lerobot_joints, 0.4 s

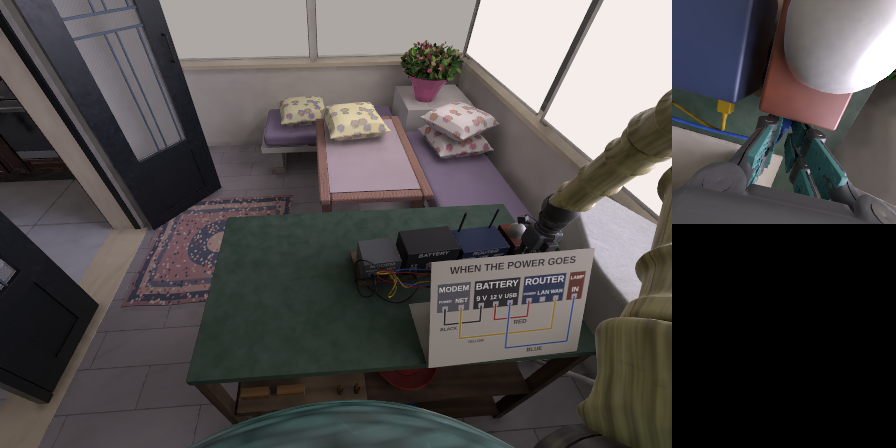R joints 121 44 -17 86 -14 -26 -30, 605 -741 66, 1 -1 -100, -6 -100 1, 14. Torso joints 760. Base. Head -12 45. Camera 130 -18 851, 69 -15 -71, -21 -98 0
{"j1.pos": 121.4, "j2.pos": 43.9, "j3.pos": -16.6, "j4.pos": 85.7, "j5.pos": -13.8, "j6.pos": -26.4, "j7.pos": -30.1, "grip.pos": 13, "t1.pos": 760.5, "forward.pos": 0.0, "left.pos": 0.0, "turn_left.pos": 0.0, "pan.pos": -12.1, "tilt.pos": 45.1}

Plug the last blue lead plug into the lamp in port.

{"j1.pos": 121.6, "j2.pos": 44.0, "j3.pos": -16.7, "j4.pos": 85.8, "j5.pos": -13.9, "j6.pos": -26.5, "j7.pos": -30.2, "grip.pos": 23, "t1.pos": 760.5, "forward.pos": 0.0, "left.pos": 0.0, "turn_left.pos": 0.0, "pan.pos": -12.1, "tilt.pos": 45.1}
